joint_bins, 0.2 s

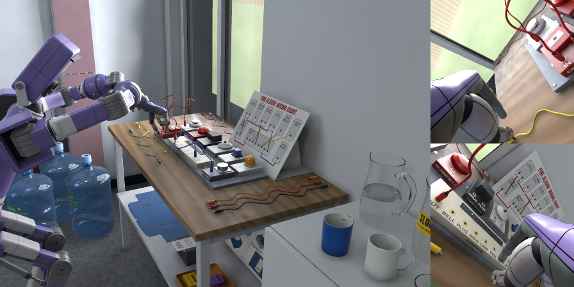R joints 144 9 -102 80 63 -96 71, 632 -37 934, 2 -41 -91, 98 -17 10, 7, tips 15 31 124, 15 63 125, 7 44 74, -10 41 66. L joints 117 53 -64 98 41 -93 35, 632 346 934, 3 40 -91, -98 -15 -10, 6, tips 15 -31 124, 16 -62 125, 6 -43 74, -10 -40 66. Torso joints 267. Base. Camera 56 -1699 1552, 42 83 -36, 89 -45 1

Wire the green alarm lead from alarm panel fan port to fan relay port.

127 120 116 128 126 119 115 19 128 128 128 128 128 128 128 128 128 128 128 128 127 129 115 138 111 122 119 18 128 128 128 128 128 128 128 128 128 128 128 128 128 128 128 128
